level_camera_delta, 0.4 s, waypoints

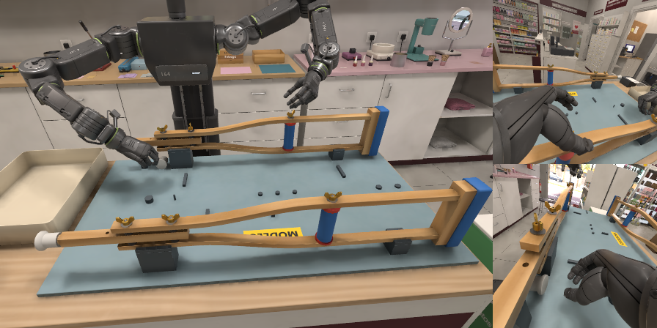R -313 469 730, 7 91 42, 97 4 -25, 14, tips 12 26 105, 20 53 105, 5 52 105, -8 34 55, -18 33 50. L 130 309 828, -76 64 -5, -8 -2 100, 61, tips 13 -2 104, 20 -76 106, 5 -76 105, -9 -34 55, -18 -32 50. Base. Camera 551, -1 55 83, 100 1 0

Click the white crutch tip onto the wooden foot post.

R472447507538538518499t500500500i500500500m500501500r500500500l500500499 L500500500500500500501t500500500i500500500m500500500r500500500l501500499 B500500500
